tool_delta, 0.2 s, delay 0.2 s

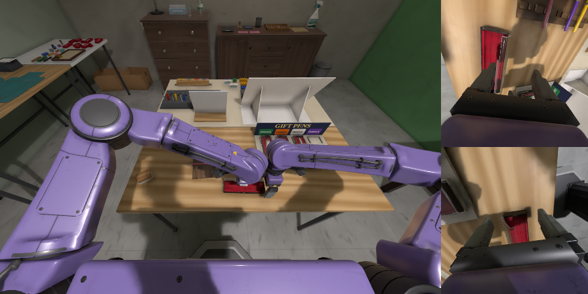R 184 567 259, 0 100 0, -1 0 -100, 94. L 80 533 290, 0 92 40, 0 -40 92, 75. Base. Head 0 52. Camera 613, 0 78 62, 100 0 0

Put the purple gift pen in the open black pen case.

R500500500 L512545506542499500500
